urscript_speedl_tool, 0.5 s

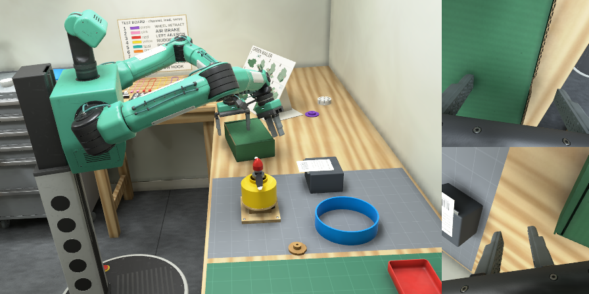R 162 689 1485, 29 90 -33, -50 44 75, 34. L -1 726 1628, 3 100 0, -98 3 -19, 109. Base. Camera 809, -3 44 90, 100 7 0

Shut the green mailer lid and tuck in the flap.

speedl(in_tool([0.071, -0.104, 0.058, 0.48, -0.31, -0.38]), a=5) # right
rq_move(177) # right
speedl(in_tool([0.001, 0.000, -0.014, 0.00, 0.00, 0.00]), a=5) # left
rq_move(1) # left
set_base([0.000, 0.000, 0.000])
